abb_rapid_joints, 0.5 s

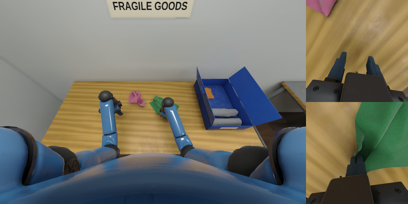R joints -18 5 99 0 -104 -43, 446 -98 43, 0 0 -100, 87 -49 0, 2. L joints 10 6 111 7 -113 -72, 466 259 112, 8 -9 -99, -91 -42 -4, 48. Torso joints 718. Base. Head 0 58. Camera 99 0 830, 53 0 -85, 0 -100 0
T_ROB_R: MoveAbsJ [-17.9,4.9,99.3,-0.2,-104.2,-42.9], vmax, fine, tool0;
T_ROB_R: g_MoveTo 2.5;
T_ROB_L: MoveAbsJ [9.8,5.7,110.9,6.6,-112.7,-72.5], vmax, fine, tool0;
T_ROB_L: g_MoveTo 48.2;
Set_torso [718.5];
Set_base [0.0,0.0,0.0];
Set_head [-0.1,57.9];

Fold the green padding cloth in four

T_ROB_R: MoveAbsJ [-17.0,2.4,102.2,-0.2,-104.6,-47.2], vmax, fine, tool0;
T_ROB_R: g_MoveTo 0.0;
T_ROB_L: MoveAbsJ [3.0,8.4,106.9,6.5,-111.9,-58.0], vmax, fine, tool0;
